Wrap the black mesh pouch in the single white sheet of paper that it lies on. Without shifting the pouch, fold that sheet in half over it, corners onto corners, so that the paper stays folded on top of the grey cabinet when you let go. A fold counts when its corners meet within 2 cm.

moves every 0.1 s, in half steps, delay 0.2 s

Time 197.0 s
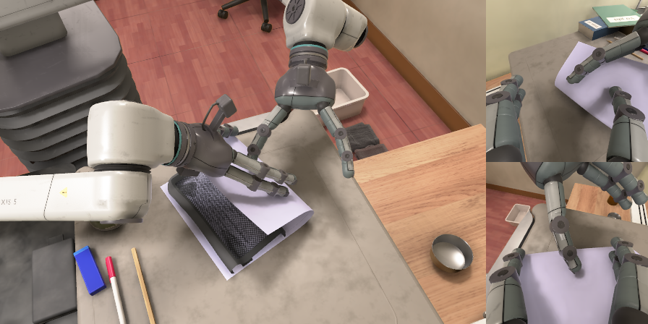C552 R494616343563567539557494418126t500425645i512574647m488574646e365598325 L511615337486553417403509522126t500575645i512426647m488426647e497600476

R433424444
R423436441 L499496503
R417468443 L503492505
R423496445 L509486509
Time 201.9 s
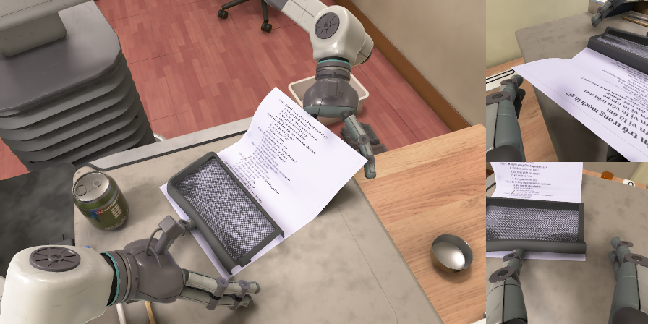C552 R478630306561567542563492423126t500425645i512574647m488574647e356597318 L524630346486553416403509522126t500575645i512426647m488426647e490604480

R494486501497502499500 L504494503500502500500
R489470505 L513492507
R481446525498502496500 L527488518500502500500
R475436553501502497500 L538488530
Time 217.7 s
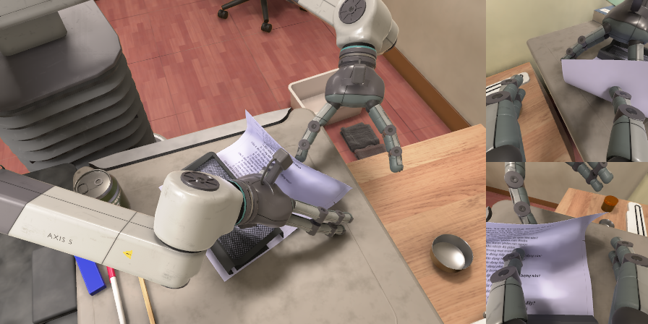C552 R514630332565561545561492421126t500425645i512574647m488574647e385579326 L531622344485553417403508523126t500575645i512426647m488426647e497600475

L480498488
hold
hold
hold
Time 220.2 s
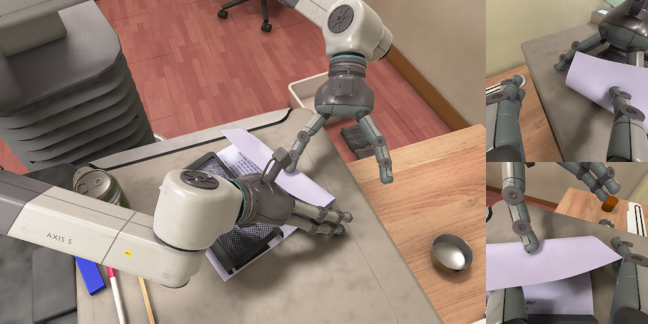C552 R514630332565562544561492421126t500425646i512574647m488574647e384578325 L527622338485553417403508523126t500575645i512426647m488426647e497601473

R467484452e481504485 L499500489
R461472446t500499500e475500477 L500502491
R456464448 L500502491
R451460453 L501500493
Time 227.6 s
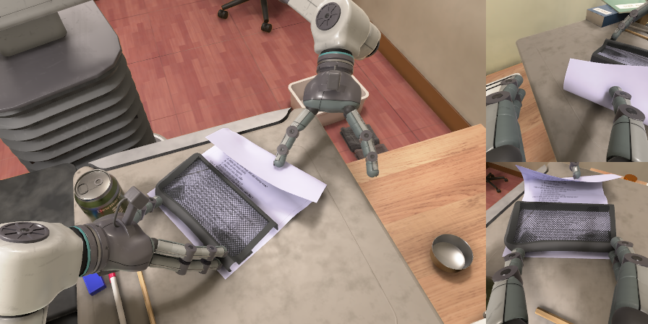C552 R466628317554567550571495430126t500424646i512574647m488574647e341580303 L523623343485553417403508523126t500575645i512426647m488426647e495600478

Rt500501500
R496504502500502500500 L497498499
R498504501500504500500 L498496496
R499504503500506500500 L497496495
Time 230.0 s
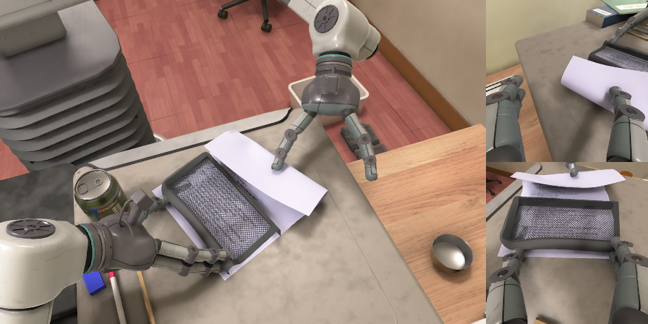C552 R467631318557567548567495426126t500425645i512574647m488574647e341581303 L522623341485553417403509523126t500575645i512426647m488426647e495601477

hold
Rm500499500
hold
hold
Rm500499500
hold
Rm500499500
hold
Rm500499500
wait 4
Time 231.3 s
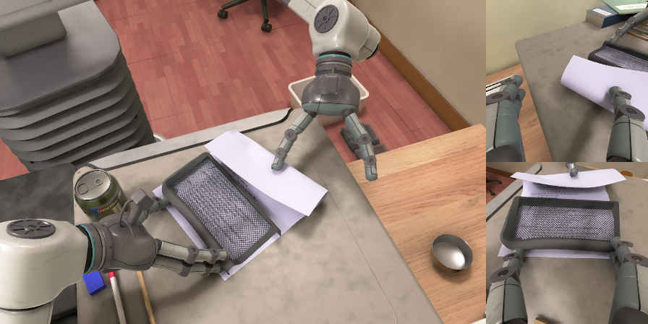C552 R467631318557567548567495426126t500425646i512574647m488574646e341581303 L522623341485553417403509523126t500575645i512426647m488426647e495601477

Rt500504502
hold
Rm500498501
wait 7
Rm500498501
hold
hold
Rt500504501
hold
hold
hold
R499504503 L496498500
R499504503500504500500 L495498498
R502504504500508500500m500497501 L493498495
R503504505500508500500 L492496493
R503504505498508501500 L493496495
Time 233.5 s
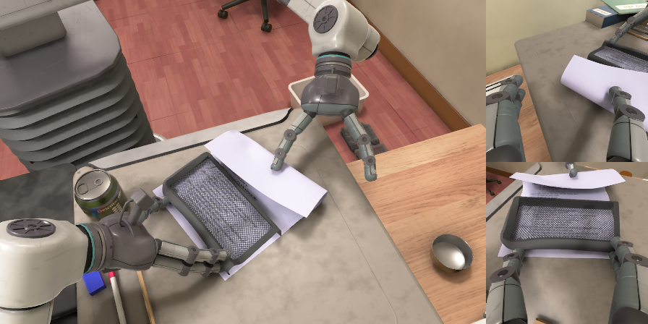C552 R467631318558567547567495426126t500425645i512574647m488574647e341581303 L521623341485553417403508523126t500575645i512426647m488426647e495601477

R501504506498506501500 L494496496
R500504504500504500500m500499500
hold
Rt500502501
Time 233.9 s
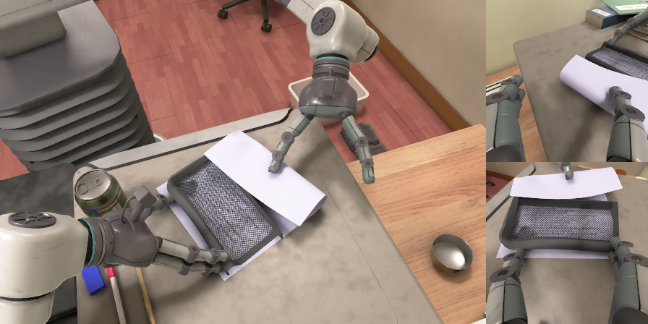C552 R468631318560567544563495422126t500426646i512574647m488573647e340580303 L520623339485553417403508523126t500575645i512426647m488426647e496601476

hold
Rm500499501
hold
Rm500500501
Rt500501501
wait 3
Rm500500499
Rt500500499
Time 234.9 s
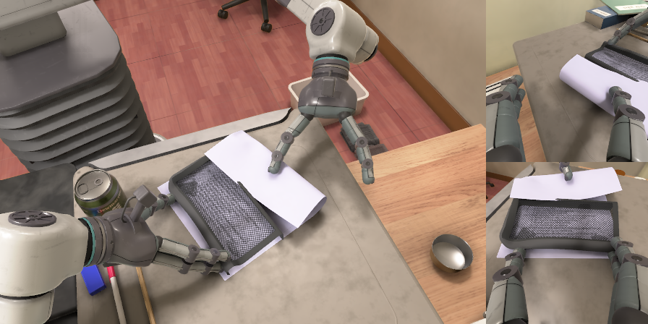C552 R468631318560567544562495422126t500426646i512574647m488573647e340580303 L520623339485553417403509523126t500575645i512426647m488426647e496601476

Rm500501499
hold
hold
hold
hold
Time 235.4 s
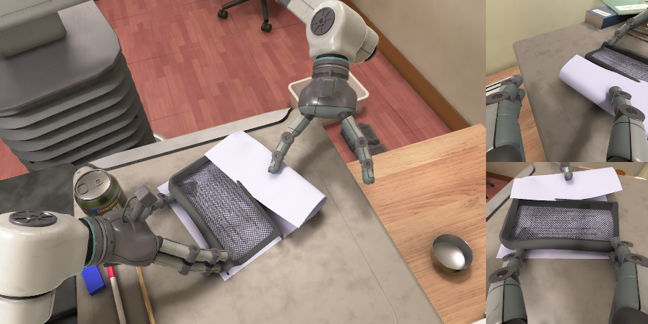C552 R468631319560567544562495422126t500426645i512574647m488574646e340580303 L520623339485553417403509523126t500575645i512426647m488426647e496601476

Rt500500501
Rm500501500
hold
Rt500499500
hold
Rt500499499
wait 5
Rm500502500
hold
hold
Rm500501499
hold
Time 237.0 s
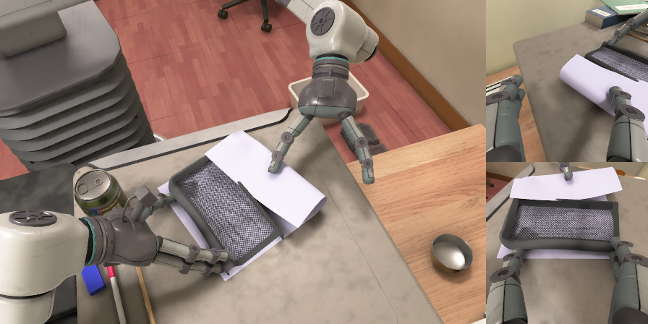C552 R468631319560567544562495422126t500425645i512574647m488575647e340580303 L520623339485553417403509523126t500575645i512426647m488426647e496601476

hold
Rm500500499
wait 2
Rt500501500
hold
Rt500501501m500500501
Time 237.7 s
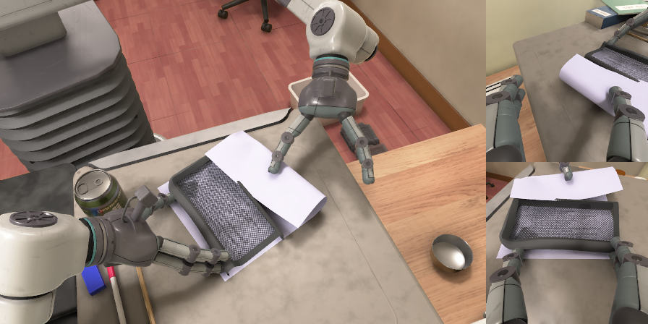C552 R468631319560567544562495422126t500425645i512574647m488574646e340580303 L520623339485553417403508523126t500575645i512426647m488426647e496601476

hold
Rt500502501m500499501
hold
hold
hold
hold
hold
Rm500498501
Rt500502501
hold
hold
hold
hold
Rm500498501
hold
hold
Rm500497501
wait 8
Rm500497500
hold
hold
Rm500497501
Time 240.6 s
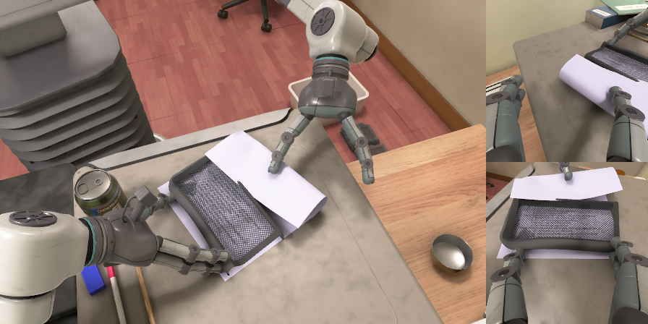C552 R468631319560567544562495422126t500425646i512574647m488574646e340580303 L520623339485553417403509523126t500575645i512426647m488426647e496601476

hold
Rm500497502
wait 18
Rt500501500
hold
hold
Rt500502501
hold
hold
Rt500503501
hold
hold
hold
hold
Rt500503502
Rt500504502
hold
hold
hold
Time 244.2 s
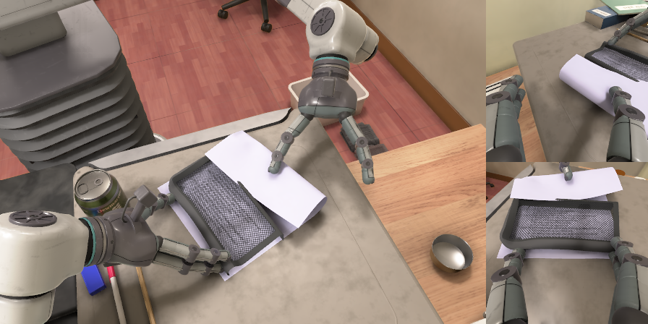C552 R468631319560567544562495422126t500425646i512574647m488574647e340580303 L520623339485553417403509523126t500575645i512426647m488426647e496601476

Rt500503501
hold
hold
hold
Rt500502501m500497502
hold
hold
Rm500497501
Rt500502500
Rt500501500
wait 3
Rm500497500
Rt500502501
hold
hold
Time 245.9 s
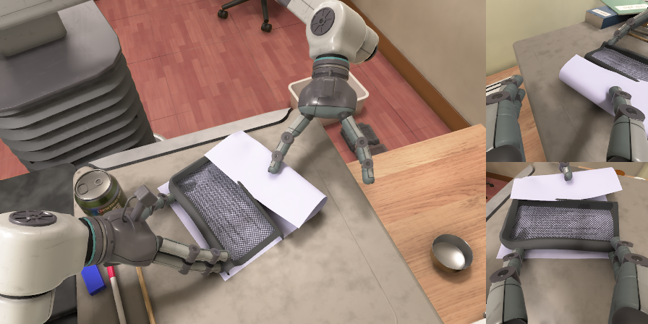C552 R468631319560567543562495422126t500425645i512574647m488574647e340580303 L520623339485553417403509523126t500575645i512426647m488426647e496601476

hold
hold
Rt500503501
hold
Rm500498502
hold
Rm500497502
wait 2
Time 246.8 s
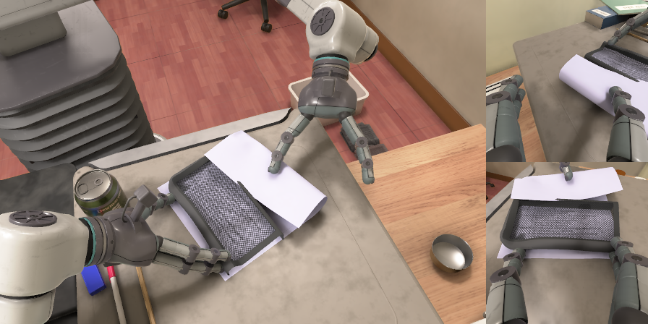C552 R468631319560567544562495422126t500425646i512574647m488574647e340580303 L520623339485553417403509523126t500575645i512426647m488426647e496601476

hold
hold
Rt500503501m500497501
hold
hold
Rt500504502
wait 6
Rt500503501
Rm500497500
hold
hold
Rt500503501m500497501
hold
Rt500502501
Rm500497502
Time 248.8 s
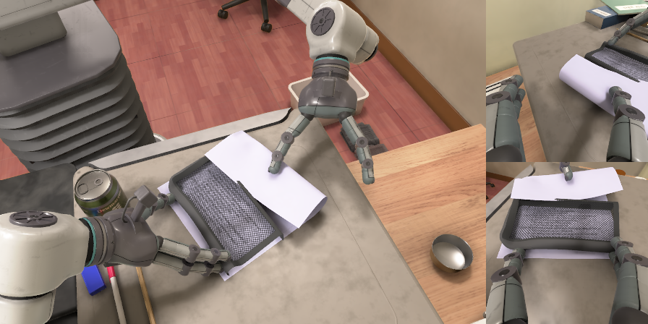C552 R468631319560567544562495422126t500425646i512574647m488574646e340580303 L520623339485553417403509523126t500575645i512426647m488426647e496601476

hold
L498494501
L498490501
L496488500
L491490500
L486494498
Rt500501500 L483498497
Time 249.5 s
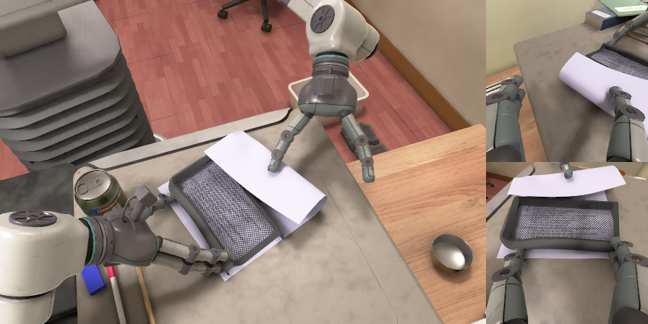C552 R468631319560567544562495422126t500425646i512574647m488574647e340580303 L520622339485553417403508523126t500575645i512426647m488426647e496601476

L483500497
L486502498
hold
hold
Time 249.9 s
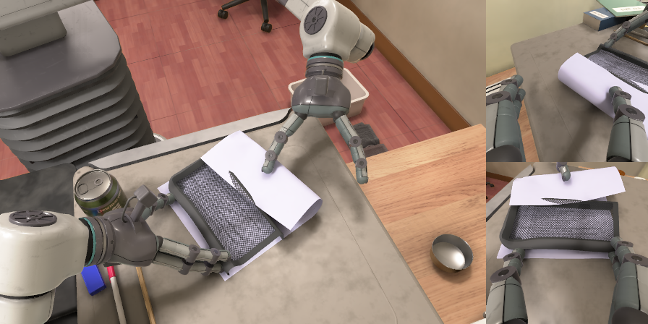C552 R468631319560567544562495422126t500425646i512574647m488574647e340580303 L518622339485553417403509523126t500575645i512426647m488426647e496601476

hold
hold
hold
Rt500502501
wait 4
Rm500498501
hold
hold
Rt500502501
hold
hold
hold
Rm500498500
hold
hold
hold
Rt500501500
Rm500498501
hold
hold
hold
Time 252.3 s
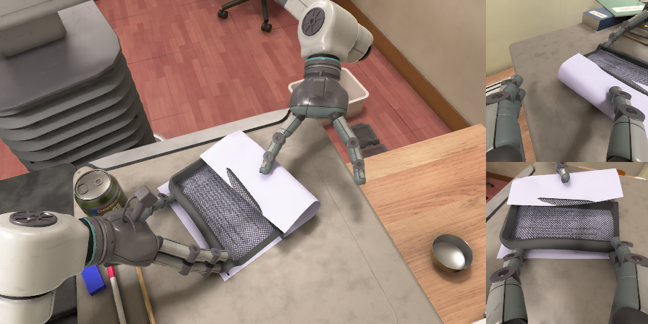C552 R468631319560567544562495422126t500425646i512574647m488574646e340580303 L517623339485553417403509523126t500575645i512426647m488426647e496601476

hold
Rt500502501
hold
hold
hold
Rt500503501m500498502
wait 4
Rm500497500
hold
hold
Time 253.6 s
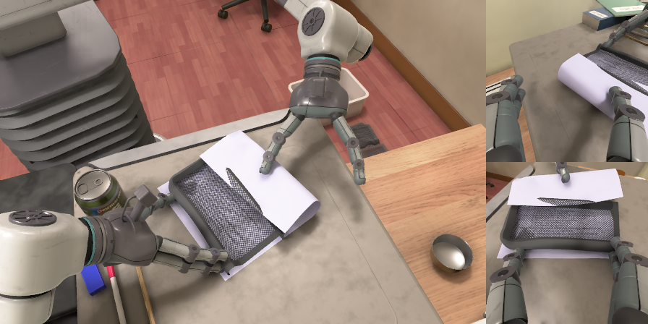C552 R468631319560567544562495422126t500425646i512574647m488574647e340580303 L517623339485553417403509523126t500575645i512426647m488426647e496601476

hold
Rt500504502
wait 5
Rt500503501
hold
Rm500497502
hold
Rt500502501
hold
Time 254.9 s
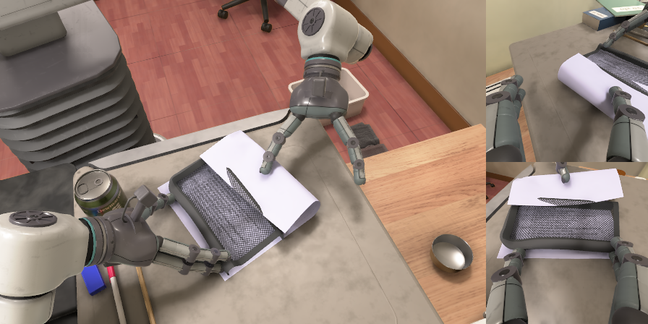C552 R468631319560567544562495422126t500426646i512574647m488574647e340580303 L517623339485553417403509523126t500575645i512426647m488426647e496601476

Rm500497501
hold
Rt500502500
hold
Rt500501500
hold
Rt500502501
Rm500497500
Rt500503501
Rm500498500
Rm500498501
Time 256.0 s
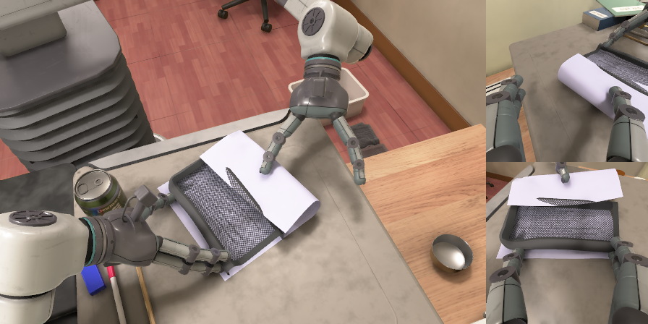C552 R468631319560567544562495422126t500425645i512574647m488574647e340580303 L517623339485553417403509523126t500575645i512426647m488426647e496601476

Rt500503502
Rt500504502
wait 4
Rt500503501
Rm500497502
hold
hold
hold
Rm500497501
hold
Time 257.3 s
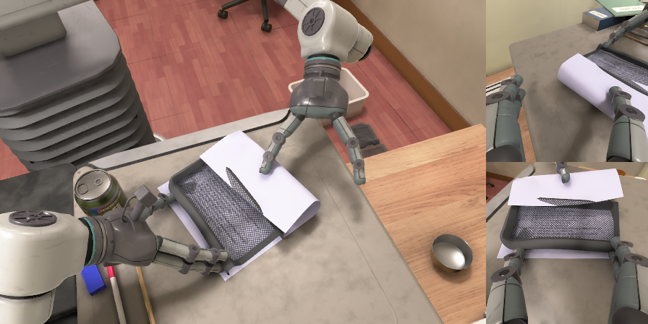C552 R468631319560567544562495422126t500426646i512574647m488574647e340580303 L517623339485553417403509523126t500575645i512426647m488426647e496601476

hold
hold
Rt500502501
hold
hold
Rm500497500
hold
Rm500498500
Rm500498501
hold
hold
Rt500501500
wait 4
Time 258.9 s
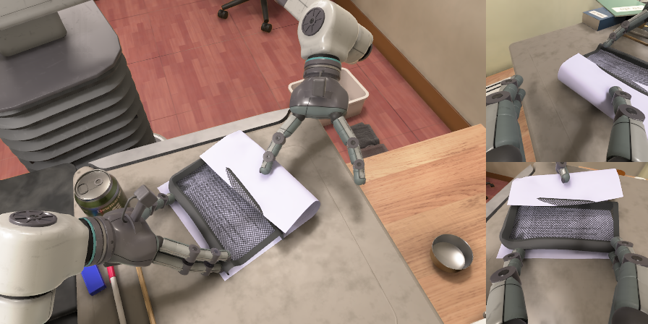C552 R468631319560567544562495422126t500425646i512574647m488574646e340580303 L517623339485553417403509523126t500575645i512426647m488426647e496601476

hold
Rt500502501
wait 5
Rt500502501
hold
hold
Rm500498502
hold
hold
Rm500498501
hold
Rm500498500
Rt500501500
hold
hold
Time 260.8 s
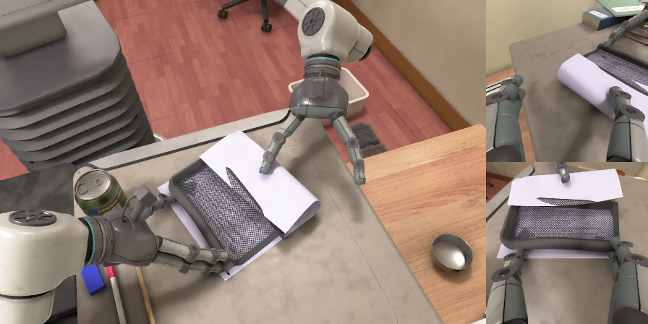C552 R468631319560567544562495422126t500425646i512574647m488574647e340580303 L517623339485553417403509523126t500575645i512426647m488426647e496601476

hold
hold
Rt500502501
Rm500499500
hold
hold
Rt500503501
hold
hold
Rm500498501
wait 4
Rt500503502
Rt500504502
hold
hold
Rt500503501
hold
Rm500497501
Rt500502500
hold
hold
Rt500502501
hold
Rm500497502
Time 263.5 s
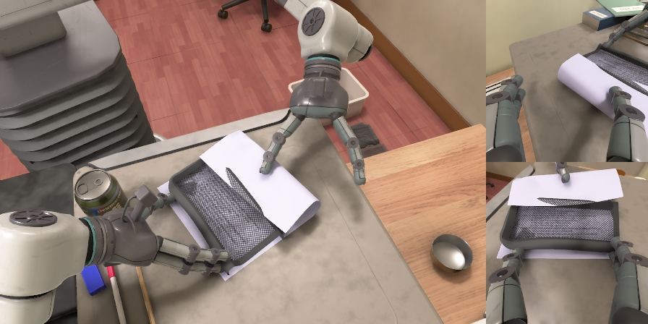C552 R468631319560567544562495422126t500425645i512574647m488574646e340580303 L517623339485553417403509523126t500575645i512426647m488426647e496601476

Rt500503502
L502496504e495508494
L506494508e495506496
Rt500503501 L510492511e500502500
L513490512e504496503
Rt500502500m500498500 L511488512
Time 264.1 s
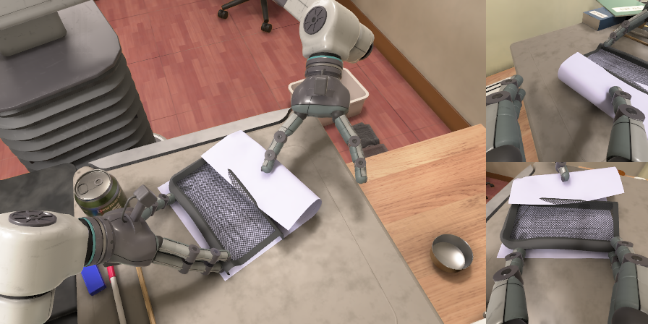C552 R468631319560567544562495422126t500426646i512574647m488574647e340580303 L518622340485553417403508523126t500575645i512426647m488426647e495601476

L508484512
L504488507
Rt500502501
hold
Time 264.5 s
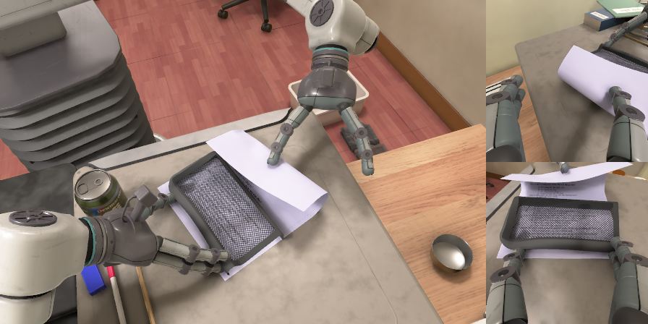C552 R468631319560567544562495422126t500425646i512574647m488574647e340580303 L520621342485553417403508523126t500575645i512426647m488426647e495600478

hold
hold
Rt500501500
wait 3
R496504502t500502501
hold
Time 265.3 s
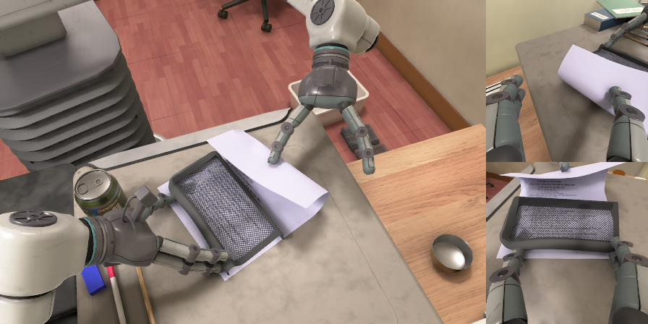C552 R468631319560567544562495422126t500426646i512574647m488574646e340580303 L520620342485553417403509523126t500575645i512426647m488426647e495600478

Rt500503501
Rt500503501
hold
hold
hold
Rt500504502
hold
Rm500497502
hold
hold
Rm500497501
hold
hold
Rt500503501
hold
hold
hold
hold
Rt500503501
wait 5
Rm500497500
hold
hold
Rm500497501
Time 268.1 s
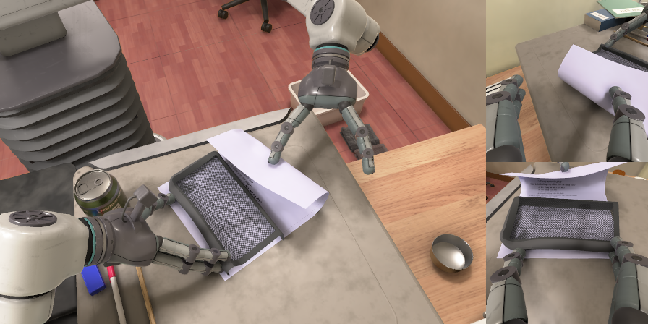C552 R468631319560567544562495422126t500426646i512574647m488574647e340580303 L520620342485553417403509523126t500575645i512426647m488426647e495600478

hold
hold
Rm500497502
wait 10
Rt500504502
hold
hold
hold
Rt500503501
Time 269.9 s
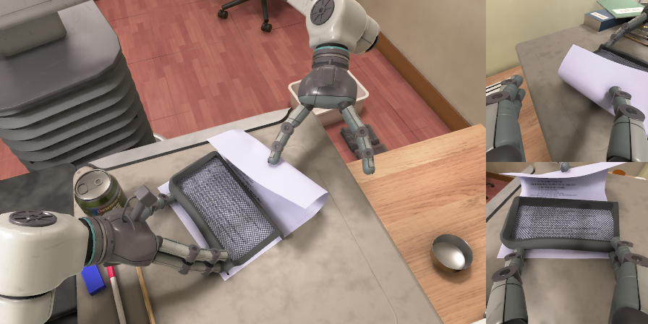C552 R468631319560567544562495422126t500425646i512574647m488574647e340580303 L520620342485553417403509523126t500575645i512426647m488426647e495600478

hold
hold
Rt500502501
hold
Rt500502500
Rt500501500
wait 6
Rt500502501
hold
hold
hold
hold
hold
Rm500498501
Rm500498500
hold
hold
hold
Rm500498501
hold
hold
Rt500501500
hold
hold
hold
Rt500502501m500498502
hold
hold
Rt500502501m500498501
hold
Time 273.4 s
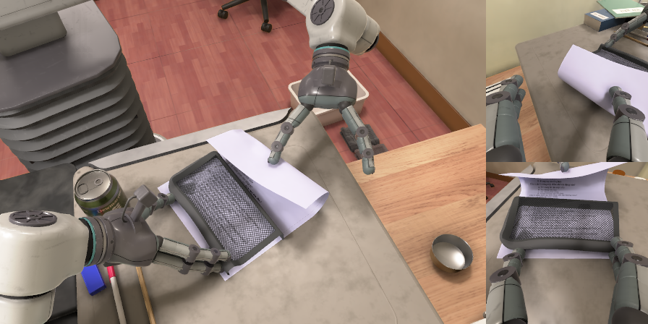C552 R468631319560567544562495422126t500425646i512574647m488574647e340580303 L520620342485553417403509523126t500575645i512426647m488426647e495600478

Rm500498500
Rt500503501
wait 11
Rt500504502
hold
hold
hold
Rt500503501
hold
Rt500502501m500497501
hold
hold
Rt500502500
Rt500501500
hold
hold
hold
hold
L492498497
L486498494
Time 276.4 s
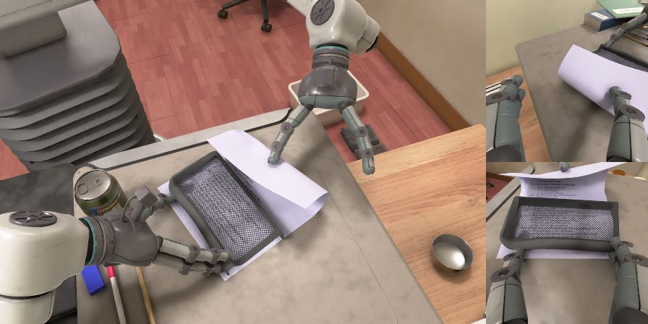C552 R468631319560567544562495422126t500425646i512574647m488574647e340580303 L520620342485553417403509523126t500575645i512426647m488426647e495600478

L480500492
L481500494
L482500496
L485500497
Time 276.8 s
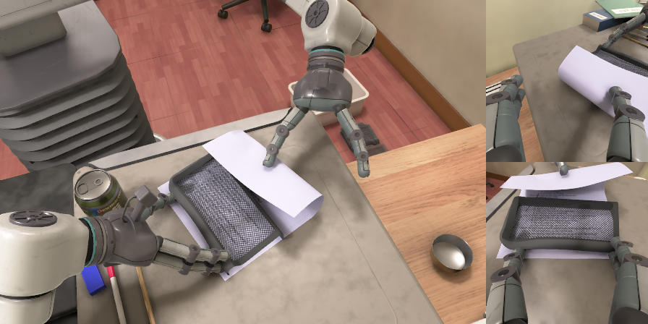C552 R468631319560567544562495422126t500425646i512574647m488574647e340580303 L518620341485553417403509523126t500575645i512426647m488426647e495600477

R494498501 L490500498
R493488499
R494468501
R499446507t500499500m500500501
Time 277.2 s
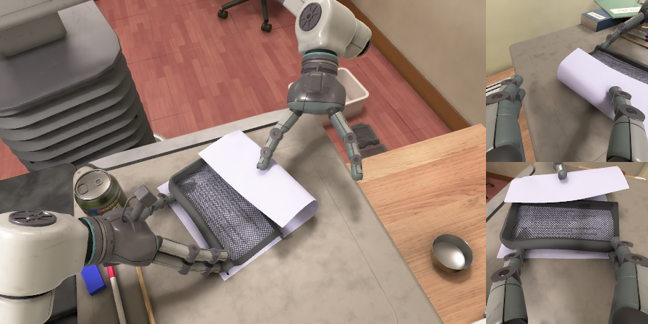C552 R468631319560567544562495422126t500426646i512574647m488574647e340580303 L516621340485553417403509523126t500575645i512426647m488426647e495601477

R516436523m500502500
R536436540m500502499e539466493
R559450558 L498498501
R571468565
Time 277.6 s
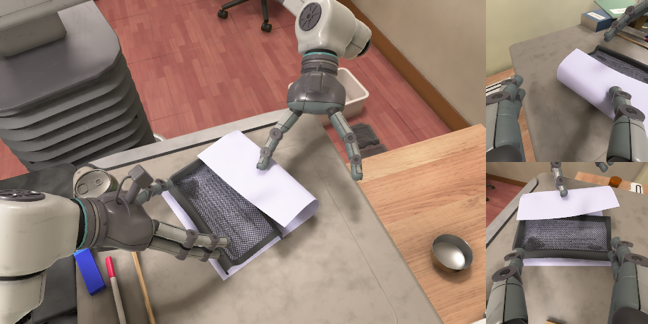C552 R470621321560567543562495422126t500425646i512574647m488574647e340576301 L516621340485553417403509523126t500575645i512426647m488426647e495601478

R581488571500494500500
R581498566500488500500
R574508561500482500500
R561510550503482501500
